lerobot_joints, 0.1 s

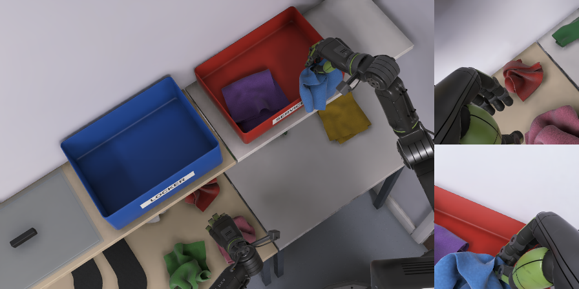R joints 71 21 -12 86 36 -88 22, 651 -211 489, 38 32 -87, 92 -2 39, 0, tips 14 36 125, 21 51 126, 4 51 126, -13 48 122, -28 49 109. L joints 80 54 -106 121 19 -64 91, 495 194 143, 21 1 -98, -98 1 -21, 36, tips 15 -21 124, 21 -72 125, 4 -73 125, -12 -73 121, -28 -75 109. Torso joints 469. Base. Camera 51 321 1932, 36 -13 -92, -55 -83 -10
{"right_j1.pos": 70.6, "right_j2.pos": 20.6, "right_j3.pos": -11.9, "right_j4.pos": 85.7, "right_j5.pos": 35.8, "right_j6.pos": -88.1, "right_j7.pos": 21.6, "right_grip.pos": 1, "right_thumb_x.pos": 14.4, "right_thumb_y.pos": 35.8, "right_thumb_z.pos": 124.8, "right_index_x.pos": 20.7, "right_index_y.pos": 51.2, "right_index_z.pos": 125.9, "right_middle_x.pos": 3.9, "right_middle_y.pos": 51.4, "right_middle_z.pos": 126.3, "right_ring_x.pos": -12.9, "right_ring_y.pos": 47.7, "right_ring_z.pos": 121.8, "right_little_x.pos": -27.7, "right_little_y.pos": 49.0, "right_little_z.pos": 108.7, "left_j1.pos": 80.1, "left_j2.pos": 53.9, "left_j3.pos": -106.3, "left_j4.pos": 120.8, "left_j5.pos": 19.2, "left_j6.pos": -64.1, "left_j7.pos": 90.6, "left_grip.pos": 38, "left_thumb_x.pos": 14.9, "left_thumb_y.pos": -21.3, "left_thumb_z.pos": 124.1, "left_index_x.pos": 20.7, "left_index_y.pos": -72.4, "left_index_z.pos": 125.4, "left_middle_x.pos": 4.1, "left_middle_y.pos": -73.0, "left_middle_z.pos": 124.8, "left_ring_x.pos": -12.2, "left_ring_y.pos": -72.9, "left_ring_z.pos": 121.4, "left_little_x.pos": -27.5, "left_little_y.pos": -75.1, "left_little_z.pos": 109.1, "t1.pos": 469.1, "forward.pos": 0.0, "left.pos": 0.0, "turn_left.pos": 0.0}

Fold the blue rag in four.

{"right_j1.pos": 72.3, "right_j2.pos": 20.1, "right_j3.pos": -13.0, "right_j4.pos": 82.5, "right_j5.pos": 35.0, "right_j6.pos": -87.8, "right_j7.pos": 20.9, "right_grip.pos": 0, "right_thumb_x.pos": 19.2, "right_thumb_y.pos": 69.5, "right_thumb_z.pos": 109.6, "right_index_x.pos": 18.9, "right_index_y.pos": 31.5, "right_index_z.pos": 117.0, "right_middle_x.pos": 4.8, "right_middle_y.pos": 40.6, "right_middle_z.pos": 120.4, "right_ring_x.pos": -12.5, "right_ring_y.pos": 46.9, "right_ring_z.pos": 122.0, "right_little_x.pos": -27.7, "right_little_y.pos": 49.0, "right_little_z.pos": 108.7, "left_j1.pos": 80.1, "left_j2.pos": 53.9, "left_j3.pos": -106.3, "left_j4.pos": 120.8, "left_j5.pos": 19.2, "left_j6.pos": -64.1, "left_j7.pos": 90.6, "left_grip.pos": 38, "left_thumb_x.pos": 14.8, "left_thumb_y.pos": -21.4, "left_thumb_z.pos": 124.1, "left_index_x.pos": 20.6, "left_index_y.pos": -72.3, "left_index_z.pos": 125.4, "left_middle_x.pos": 4.1, "left_middle_y.pos": -73.0, "left_middle_z.pos": 124.8, "left_ring_x.pos": -12.0, "left_ring_y.pos": -73.3, "left_ring_z.pos": 121.1, "left_little_x.pos": -27.5, "left_little_y.pos": -75.1, "left_little_z.pos": 109.1, "t1.pos": 469.1, "forward.pos": -0.1, "left.pos": 0.0, "turn_left.pos": 0.0}
